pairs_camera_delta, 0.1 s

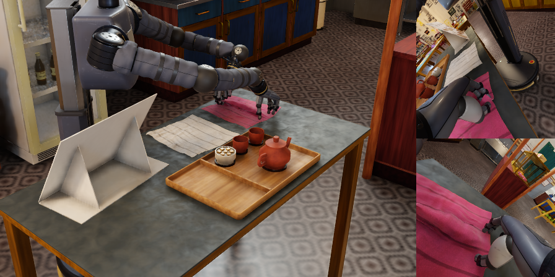R 236 -102 2130, 0 89 46, 72 -33 62, 55, tips 15 13 125, 23 80 126, 6 87 125, -10 40 66, -21 39 59. L 62 -162 2247, -1 89 46, 60 -36 71, 1, tips 16 -44 120, 23 -62 124, 6 -57 122, -10 -43 56, -22 -42 51. Base. Camera 1710, 0 -89 -46

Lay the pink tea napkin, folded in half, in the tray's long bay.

R: position x=+0 y=+3 z=+1 rotation rx=-0.3 ry=-0.1 rz=+0.2 grip=-2 thumb thumb_x=+0 thumb_y=-1 thumb_z=+0 index index_x=+0 index_y=-4 index_z=+0 middle middle_x=+1 middle_y=+0 middle_z=+0 ring ring_x=+0 ring_y=+0 ring_z=+1 little little_x=+0 little_y=+0 little_z=+0 | L: position x=+1 y=+1 z=+2 rotation rx=+0.2 ry=+0.0 rz=-0.1 grip=-1 thumb thumb_x=+0 thumb_y=-2 thumb_z=-1 index index_x=-1 index_y=+5 index_z=-1 middle middle_x=+0 middle_y=+3 middle_z=+0 ring ring_x=+0 ring_y=+0 ring_z=+0 little little_x=+1 little_y=+1 little_z=+1 | base forward=+0 left=+0 turn_left=+0.0
